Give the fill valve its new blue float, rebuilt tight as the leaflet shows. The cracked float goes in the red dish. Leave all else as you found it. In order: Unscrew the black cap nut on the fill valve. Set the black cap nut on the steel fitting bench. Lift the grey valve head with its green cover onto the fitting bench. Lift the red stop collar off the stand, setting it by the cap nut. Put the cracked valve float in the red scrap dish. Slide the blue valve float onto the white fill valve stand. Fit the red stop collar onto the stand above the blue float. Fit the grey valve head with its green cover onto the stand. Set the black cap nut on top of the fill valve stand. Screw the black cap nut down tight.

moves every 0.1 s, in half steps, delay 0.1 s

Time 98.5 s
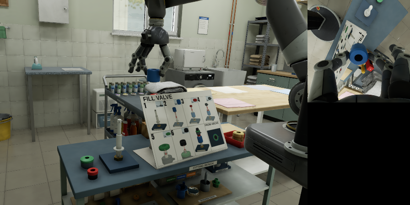C514 R498526502500600500411500545049t500462676i530595676m500535678r470598675e589450467

R422514432500464500500e445530505
R425528434500466500500e442532502
R430546438501468502500e446534500
R441564447501472502500e453534504
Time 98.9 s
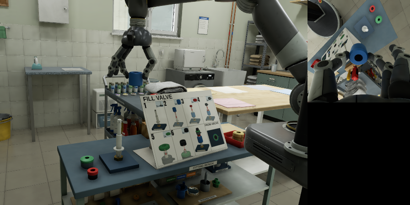C514 R481531487500600500402500519049t500462676i530595676m500535678r470598675e577458468

R453580458501478502500
R468590472501486502500
R482592483499492503500
R494574494499496503500
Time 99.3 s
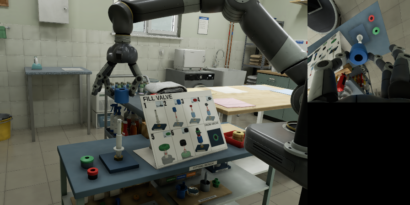C514 R472549478500600500400500504049t500462676i530595676m500535678r470598675e568465470

R500550500
R501524502
hold
hold
